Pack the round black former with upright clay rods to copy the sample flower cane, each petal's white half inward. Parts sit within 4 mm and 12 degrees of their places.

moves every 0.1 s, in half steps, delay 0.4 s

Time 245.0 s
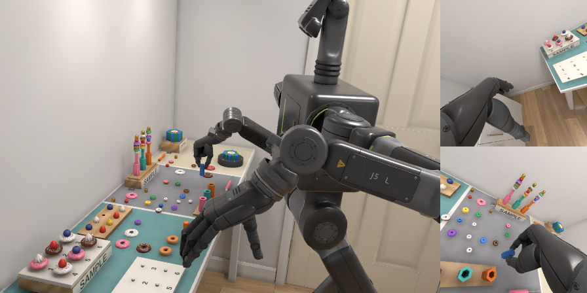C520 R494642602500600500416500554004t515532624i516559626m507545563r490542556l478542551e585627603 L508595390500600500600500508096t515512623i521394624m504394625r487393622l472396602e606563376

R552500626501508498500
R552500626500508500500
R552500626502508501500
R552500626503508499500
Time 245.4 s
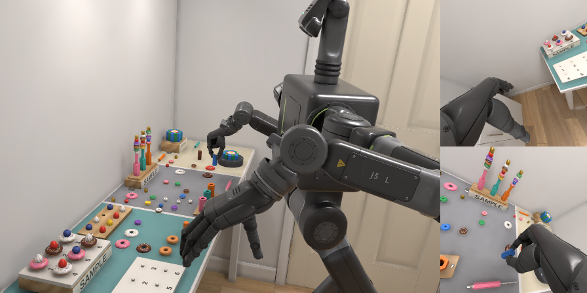C520 R506642628500600500419500558004t515532624i516559626m507545563r490542556l478542551e599619604 L508595390500600500600500508096t515512623i521394624m504394625r487393622l472396602e606562376

R551500623501506498500
R549500622500506500500
R544512604502506501500
R536522583503506499500
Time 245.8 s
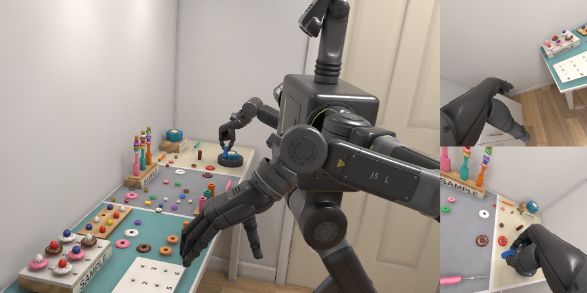C520 R518642655500600500422500563004t515532624i516559626m507545563r490542556l478542551e604613607 L508595390500600500600500508096t515512623i521394624m504394625r487393622l472396602e606562375

R524524557
R513520536501504498500
R505510515
hold
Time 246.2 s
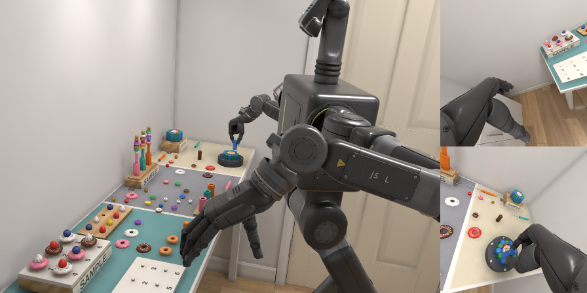C520 R528643680500600500425500566004t515533624i516559626m507545563r490542556l478542551e602608613 L508595390500600500600500508096t515512623i521394624m504394625r487393622l472396602e606562375

hold
hold
R498500499
R497504501
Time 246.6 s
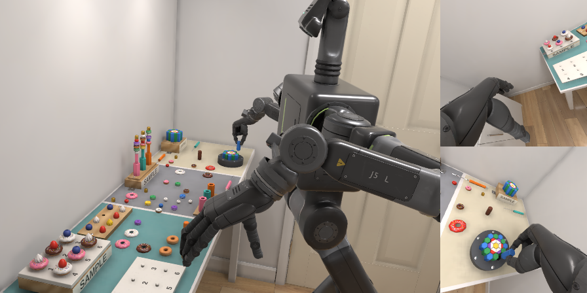C520 R532648689500600500427500568004t515532624i516559626m507545563r490542556l478542551e600608615 L508595390500600500600500508096t515512623i521394624m504394625r487393622l472396602e606562375

R496508502496500500500
R496512502493500500500
R497514501
R498516499
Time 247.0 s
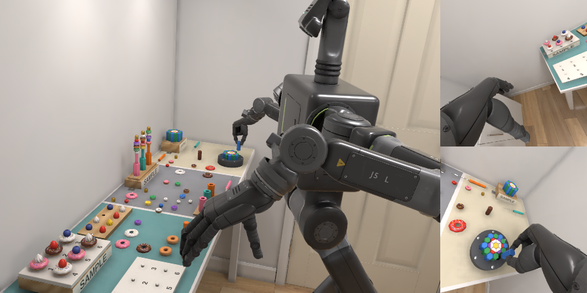C520 R532648689501600500427500568004t515532624i516559626m507545563r490542556l478542551e600608615 L508595390500600500600500508096t515512623i521394624m504394625r487393622l472396602e606562375

R498516499
R496518500
R496518500
R497516498
